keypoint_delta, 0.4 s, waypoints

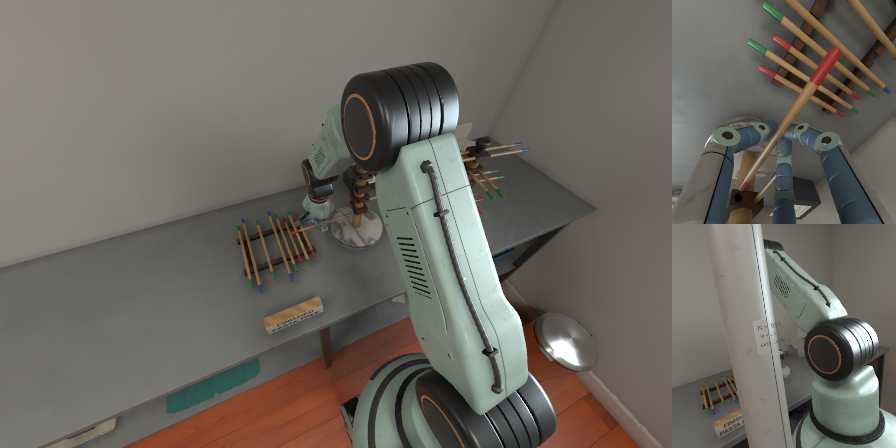R -60 635 533, -8 98 16, -41 -18 89, 5, tips 0 -17 147, 6 4 146, -7 4 146. Base. Head -22 50. Camera 766, 0 77 64, 100 0 0

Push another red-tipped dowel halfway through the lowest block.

R505501511510499508515501500t500504498i496497497m505498497 B500500500
